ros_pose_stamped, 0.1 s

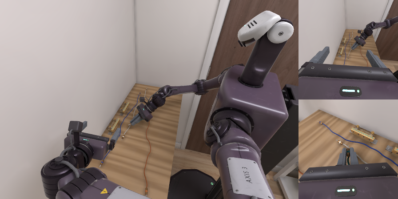R 527 69 63, 48 64 -60, 81 -59 0, 10. L 458 351 328, 36 -87 -33, -93 -35 -10, 110. Base. Camera 153 578 730, 37 -70 -61, -87 -49 3
right_pose: {position: {x: 0.5274, y: 0.0691, z: 0.0631}, orientation: {x: -0.798, y: -0.403, z: -0.400, w: 0.202}}
right_gripper: {position: 0.0097}
left_pose: {position: {x: 0.4581, y: 0.3508, z: 0.3276}, orientation: {x: 0.654, y: -0.490, z: 0.496, w: 0.295}}
left_gripper: {position: 0.1100}
base: {forward: 0.0000, left: 0.0000, turn_left: 0.000}

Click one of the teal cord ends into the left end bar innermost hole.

right_pose: {position: {x: 0.5343, y: 0.0656, z: 0.0640}, orientation: {x: -0.829, y: -0.336, z: -0.414, w: 0.168}}
right_gripper: {position: 0.0000}
left_pose: {position: {x: 0.4580, y: 0.3506, z: 0.3278}, orientation: {x: 0.654, y: -0.490, z: 0.495, w: 0.295}}
base: {forward: -0.0001, left: 0.0001, turn_left: 0.000}
